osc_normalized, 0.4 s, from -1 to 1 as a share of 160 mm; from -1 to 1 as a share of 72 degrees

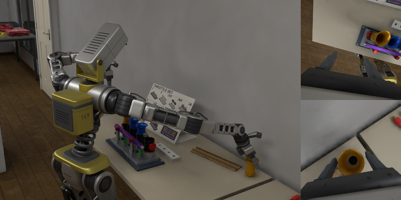R 558 -623 80, 37 -34 -86, -66 -75 1, 86. L 382 261 319, 0 -1 -100, -28 -96 1, 80. Base. Camera -974 -1186 931, 73 59 -33, 64 -77 2

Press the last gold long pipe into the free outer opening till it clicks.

[0.000, 0.000, 0.000, 0.000, 0.000, 0.000, 0.26, 0.000, 0.000, 0.000, 0.000, 0.000, 0.000, -0.46, 0.000, 0.000, 0.000]
